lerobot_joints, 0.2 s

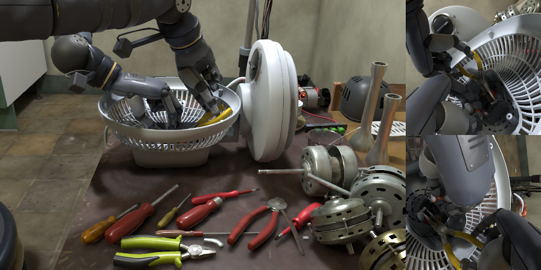R joints 83 -1 -86 44 81 -59 -66, 705 42 101, 52 -28 -81, -11 92 -39, 23, tips 15 21 123, 16 75 125, 7 45 63, -11 43 56, -22 42 51. L joints 76 25 -101 99 -164 75 -83, 611 57 49, 33 3 -95, -94 -6 -33, 4, tips 17 -40 122, 24 -57 124, 6 -59 124, -10 -41 61, -21 -41 55. Torso joints 352. Camera 666 -647 396, 3 89 -45, 100 -2 2
{"right_j1.pos": 82.7, "right_j2.pos": -0.8, "right_j3.pos": -86.5, "right_j4.pos": 44.5, "right_j5.pos": 81.3, "right_j6.pos": -58.6, "right_j7.pos": -66.0, "right_grip.pos": 24, "right_thumb_x.pos": 15.3, "right_thumb_y.pos": 21.4, "right_thumb_z.pos": 123.5, "right_index_x.pos": 16.1, "right_index_y.pos": 74.8, "right_index_z.pos": 124.9, "right_middle_x.pos": 6.6, "right_middle_y.pos": 44.9, "right_middle_z.pos": 62.6, "right_ring_x.pos": -10.5, "right_ring_y.pos": 43.1, "right_ring_z.pos": 55.9, "right_little_x.pos": -22.2, "right_little_y.pos": 41.6, "right_little_z.pos": 50.7, "left_j1.pos": 75.6, "left_j2.pos": 25.1, "left_j3.pos": -101.2, "left_j4.pos": 99.2, "left_j5.pos": -164.2, "left_j6.pos": 75.1, "left_j7.pos": -82.7, "left_grip.pos": 4, "left_thumb_x.pos": 16.6, "left_thumb_y.pos": -39.6, "left_thumb_z.pos": 122.4, "left_index_x.pos": 23.5, "left_index_y.pos": -56.8, "left_index_z.pos": 124.0, "left_middle_x.pos": 5.8, "left_middle_y.pos": -59.5, "left_middle_z.pos": 123.6, "left_ring_x.pos": -9.9, "left_ring_y.pos": -40.8, "left_ring_z.pos": 60.6, "left_little_x.pos": -21.1, "left_little_y.pos": -40.6, "left_little_z.pos": 54.8, "t1.pos": 351.6}

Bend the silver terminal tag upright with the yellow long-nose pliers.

{"right_j1.pos": 82.3, "right_j2.pos": -0.9, "right_j3.pos": -86.2, "right_j4.pos": 43.3, "right_j5.pos": 81.7, "right_j6.pos": -58.6, "right_j7.pos": -67.4, "right_grip.pos": 0, "right_thumb_x.pos": 17.6, "right_thumb_y.pos": 47.5, "right_thumb_z.pos": 117.1, "right_index_x.pos": 18.8, "right_index_y.pos": 47.1, "right_index_z.pos": 117.6, "right_middle_x.pos": 6.6, "right_middle_y.pos": 44.9, "right_middle_z.pos": 62.5, "right_ring_x.pos": -10.3, "right_ring_y.pos": 42.9, "right_ring_z.pos": 56.2, "right_little_x.pos": -21.8, "right_little_y.pos": 41.6, "right_little_z.pos": 50.5, "left_j1.pos": 75.0, "left_j2.pos": 25.1, "left_j3.pos": -101.6, "left_j4.pos": 98.5, "left_j5.pos": -163.9, "left_j6.pos": 74.5, "left_j7.pos": -82.7, "left_grip.pos": 3, "left_thumb_x.pos": 15.4, "left_thumb_y.pos": -38.3, "left_thumb_z.pos": 122.4, "left_index_x.pos": 23.6, "left_index_y.pos": -57.5, "left_index_z.pos": 124.1, "left_middle_x.pos": 5.7, "left_middle_y.pos": -56.3, "left_middle_z.pos": 123.5, "left_ring_x.pos": -10.1, "left_ring_y.pos": -40.7, "left_ring_z.pos": 61.0, "left_little_x.pos": -21.0, "left_little_y.pos": -40.1, "left_little_z.pos": 55.3, "t1.pos": 350.9}
